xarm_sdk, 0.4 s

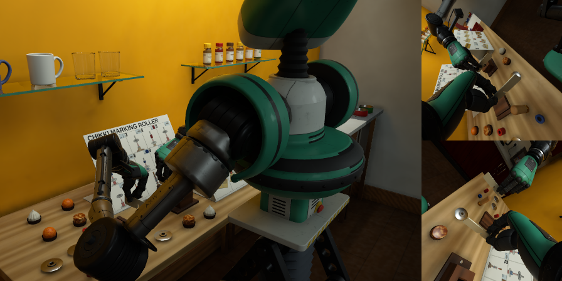R 440 -40 156, 26 2 -97, -2 100 2, 0, tips 15 42 124, 24 54 126, 7 54 125, -10 42 56, -22 42 51. L 399 141 172, 26 1 -97, 0 100 1, 0, tips 16 -40 124, 24 -52 125, 7 -51 125, -10 -43 56, -22 -42 51. Base. Camera -338 724 660, 58 -75 -32, -78 -62 3
right.set_servo_cartesian([439.8, -39.6, 155.8, 178.8, 14.9, -179.4])
right.set_gripper_position(0)
right.move_thumb(14.9, 41.9, 124.4)
right.move_index(23.5, 53.9, 125.6)
right.move_middle(6.6, 54.4, 125.0)
right.move_ring(-10.4, 42.3, 55.9)
right.move_little(-22.0, 41.8, 51.0)
left.set_servo_cartesian([398.9, 140.7, 172.1, 179.5, 15.1, 180.0])
left.set_gripper_position(0)
left.move_thumb(15.8, -39.5, 123.9)
left.move_index(23.7, -52.4, 125.3)
left.move_middle(7.3, -51.4, 124.9)
left.move_ring(-10.0, -42.8, 55.8)
left.move_little(-22.0, -41.9, 51.0)
base.move(0.0, 0.0, 0.0)

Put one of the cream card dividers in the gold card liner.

right.set_servo_cartesian([375.5, -120.3, 168.4, 179.2, 14.6, -178.8])
right.move_thumb(15.9, 54.4, 120.0)
right.move_index(21.9, 46.6, 122.8)
right.move_middle(5.6, 48.5, 122.0)
right.move_ring(-10.6, 42.5, 55.7)
right.move_little(-21.6, 41.8, 50.9)
left.set_servo_cartesian([398.9, 140.8, 172.1, 179.4, 15.2, 179.9])
left.move_thumb(17.3, -51.4, 119.8)
left.move_index(22.3, -46.8, 122.6)
left.move_middle(6.1, -44.9, 121.4)
left.move_ring(-10.3, -42.2, 56.0)
left.move_little(-21.5, -41.5, 51.0)
